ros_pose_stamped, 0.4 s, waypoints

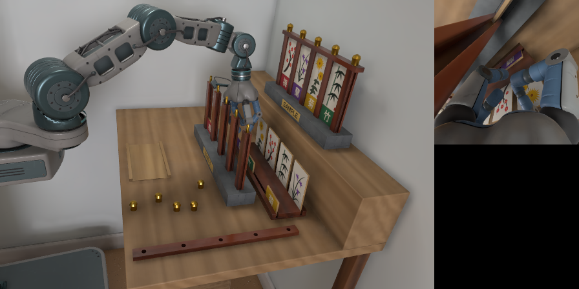R 706 -24 103, 6 -15 -99, 99 -11 7, 15, tips 0 -8 157, 21 0 125, 0 26 158, -21 0 125. Base. Camera 250 -878 595, 35 79 -50, 93 -36 9
pose: {position: {x: 0.7064, y: -0.0238, z: 0.1032}, orientation: {x: 0.745, y: 0.662, z: -0.030, w: 0.077}}
gripper: {position: 0.0148}
thumb: {thumb_x: 0.0000, thumb_y: -0.0076, thumb_z: 0.1568}
index: {index_x: 0.0213, index_y: 0.0000, index_z: 0.1249}
middle: {middle_x: 0.0000, middle_y: 0.0262, middle_z: 0.1576}
ring: {ring_x: -0.0209, ring_y: 0.0000, ring_z: 0.1248}
base: {forward: 0.0000, left: 0.0000, turn_left: 0.000}

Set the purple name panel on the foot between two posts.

pose: {position: {x: 0.7064, y: -0.0246, z: 0.0422}, orientation: {x: 0.748, y: 0.660, z: -0.027, w: 0.073}}
gripper: {position: 0.0149}
thumb: {thumb_x: 0.0000, thumb_y: -0.0082, thumb_z: 0.1566}
index: {index_x: 0.0215, index_y: 0.0000, index_z: 0.1250}
middle: {middle_x: 0.0000, middle_y: 0.0264, middle_z: 0.1579}
ring: {ring_x: -0.0208, ring_y: 0.0000, ring_z: 0.1249}
